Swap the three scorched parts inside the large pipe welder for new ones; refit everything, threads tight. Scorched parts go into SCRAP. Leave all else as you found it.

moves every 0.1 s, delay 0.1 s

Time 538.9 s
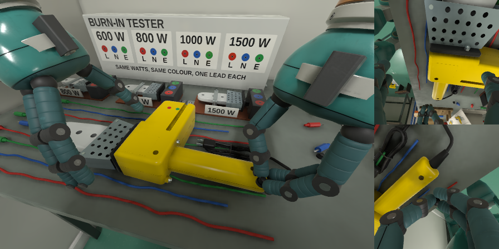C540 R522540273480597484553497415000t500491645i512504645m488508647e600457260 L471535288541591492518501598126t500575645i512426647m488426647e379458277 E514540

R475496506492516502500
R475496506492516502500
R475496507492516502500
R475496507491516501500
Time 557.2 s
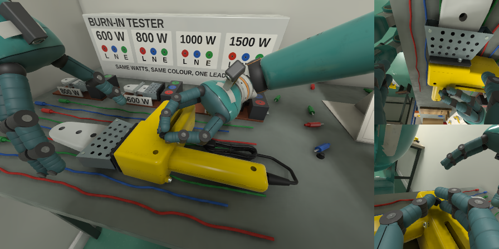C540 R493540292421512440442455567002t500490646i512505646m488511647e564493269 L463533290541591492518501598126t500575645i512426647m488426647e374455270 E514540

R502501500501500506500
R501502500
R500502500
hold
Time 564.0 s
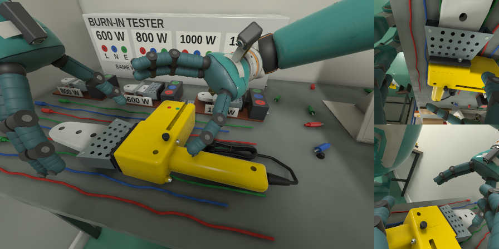C540 R493527292422515440442448563113t500435646i512564647m488564647e573482271 L463533290541591492518501598126t500575645i512426647m488426647e374455270 E514540

R499500501513498497500t500506499i500490499m500490499
R499501500512498497500t500506500i500489500m500488500
R499500500512498496500t500506500i500488500m500488500e502481501
R500500501513498496500t500507500i500487497m500487497
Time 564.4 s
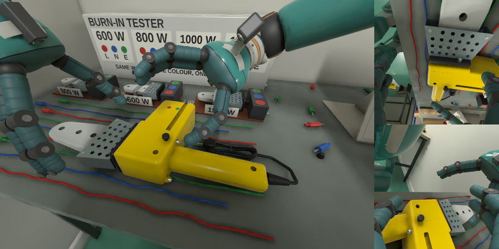C540 R493528292424529442438441551093t500442646i512552647m488552646e575475272 L463533290541591492518501598126t500575645i512426647m488426647e374455270 E514540

R499499501513497496500t500508500i500488493m500488492
R499502500513496496500t500508500i500487487m500487486
R499499501513496496500t500508498i500488487m500488487
R499499501513496496500t500509494i500489490m500489491
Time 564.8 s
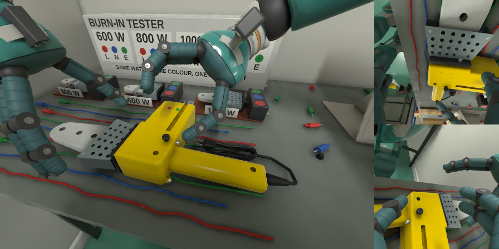C540 R493529292429545446432436535067t500451646i512535637m488535636e575467272 L463534290541591491518501598126t500575645i512426647m488426647e374455270 E514540

R499500500513496495500t500509491i500490496m500490497
R499500500513495495500t500510488i500491499m500490499
R498499500513494495500t500511489i500488500m500488500
R498500500513494495500t500510493i500495500m500495500
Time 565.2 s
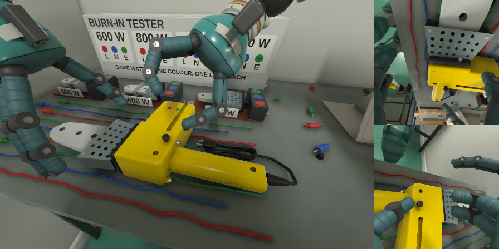C540 R492529292437560451426435517042t500464635i512524631m488523631e575459272 L463533290541591492518501598126t500575645i512426647m488426647e374455270 E514540

R499500500513494495500t500508497i500494500m500495500
R499500500513494495500t500506499i500496500m500497500
R498499500513493494500t500505500
R498500500513493494500t500508500
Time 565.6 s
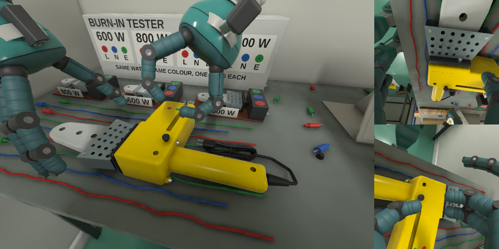C540 R492529293446574459420440497026t500474630i512516631m488517631e572451272 L463533290541591492518501598126t500575645i512426647m488426647e374455270 E514540

R498500499512493494500
R499500499512492493500t500506500m500499500
R498500500512492493500t500505500
R497500500511492493500t500503498i500497499m500497499
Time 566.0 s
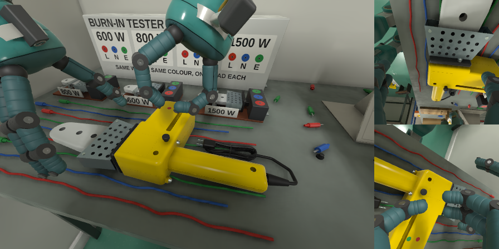C540 R492530293458585469416451476017t500481630i512515631m488515631e567442272 L463533290541591492518501598126t500575645i512426647m488426647e374455270 E514540

R498501499510491493500t500502499i500500499m500500499
R498501499511491493500m500501500
R499501499511491492500i500501500m500501500
R498500499510491492500
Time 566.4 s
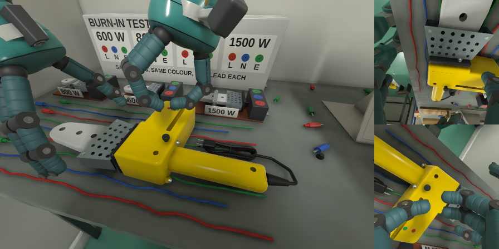C540 R491530293473594481417467455015t500483629i512515630m488515630e560435270 L463534290541591492518501598126t500575645i512426647m488426647e374455270 E514540

R498501499509491491500
R498501500509491491500
R498501499508491492500
R499501499507492493500
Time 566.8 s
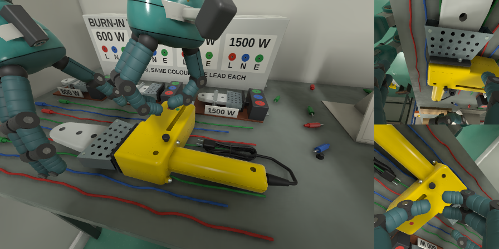C540 R491531293486599490420483442014t500484629i512515630m488515630e550428268 L463534290541591492518501598126t500575645i512426647m488426647e374455270 E514540

R499502499505495495500
R499504500503497496500
R499506500502497497500
R499505500502497498500
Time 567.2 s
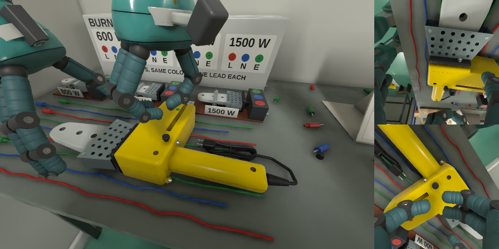C540 R491533293495600496424493435014t500484629i512515630m488515630e544427267 L463534290541591492518501598126t500575645i512426647m488426647e374455270 E514540

R500504500503498498500
R500505499503498497500
R500505499502497497500
R499505500502497498500
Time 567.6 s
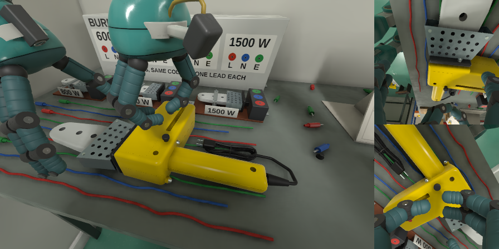C540 R491534293498600500426498432014t500484629i512515630m488515630e541426267 L463533290541591492518501598126t500575645i512426647m488426647e374455270 E514540

R499505500502498498500
R500505500502498497500
R500505500502497497500
R500505499501497497500
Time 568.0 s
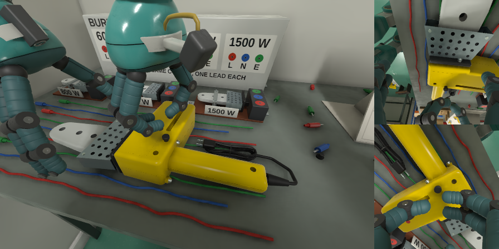C540 R490537293502600503430504429014t500484629i512515630m488515630e537427266 L463533290541591492518501598126t500575645i512426647m488426647e374455270 E514540

hold
hold
hold
R499504500501500500500
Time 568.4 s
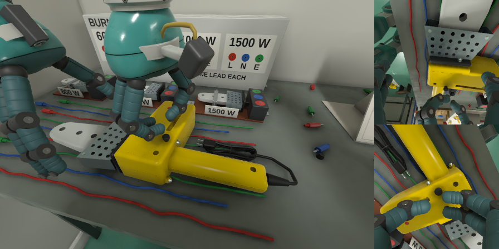C540 R491538293504600503431505428014t500484629i512515630m488515630e536427266 L463533290541591492518501598126t500575645i512426647m488426647e374455270 E514540

R499509500
R499511499500501500500
R499509500
R500505500
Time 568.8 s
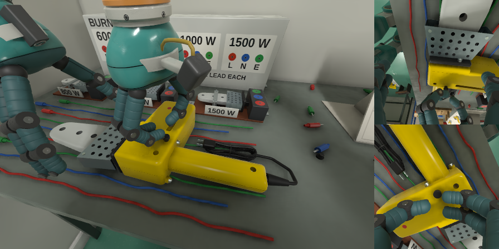C540 R490542293504600504430505429014t500484629i512515630m488515630e534429267 L463534290541591492518501598126t500575645i512426647m488426647e374455270 E514540

hold
hold
hold
R500503499
R500505499
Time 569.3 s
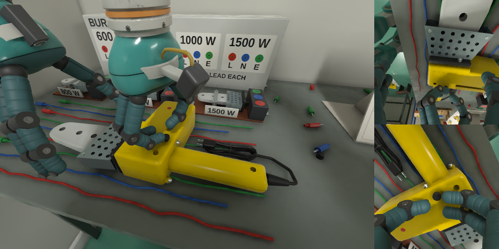C540 R490542292504600504430505429014t500484629i512515630m488515630e534430267 L463533290541591492518501598126t500575645i512426647m488426647e374455270 E514540

R500505499500499500500
R500505500
R500505500
R500504500
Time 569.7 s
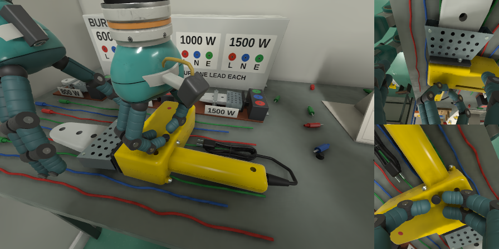C540 R490545292504600504431505428014t500484629i512515630m488515630e533431267 L463534290541591492518501598126t500575645i512426647m488426647e374455270 E514540

R500503500
R500503500
R500502500
hold
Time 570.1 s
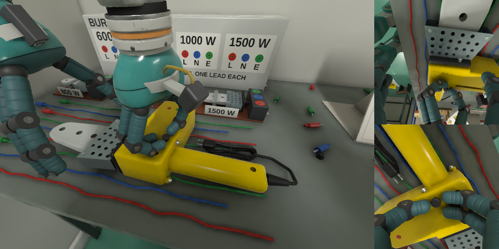C540 R490546292504600504431505428014t500484629i512515630m488515630e533432267 L463533290541591492518501598126t500575645i512426647m488426647e374455270 E514540

hold
R500501500
R500502500
Ri500501501
R500502500
hold
Rm500501501
Ri500501502
R500500500
R500498501i500502502
R499497501i500502502
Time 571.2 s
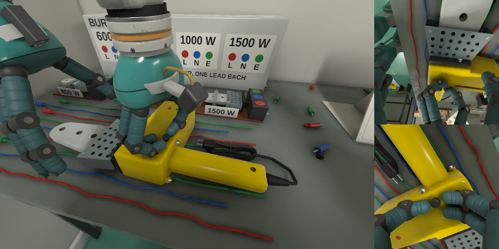C540 R490546292504600504431505428015t500484629i512515631m488515631e533432267 L463534290541591492518501598126t500575645i512426647m488426647e374455270 E514540

R499497501
Ri500500499
Ri500499499
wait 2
Rt500505500i500495500m500495500
hold
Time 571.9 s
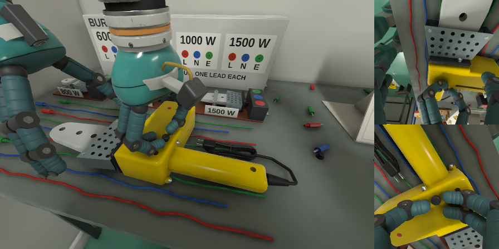C540 R490545292504600504431505428015t500484629i512515631m488515631e533431267 L463533290541591492518501598126t500575645i512426647m488426647e374455270 E514540

Ri500495500m500495500
Rt500504500i500494500m500495500
Rt500498500i500500499m500495500
Ri500500499m500495500
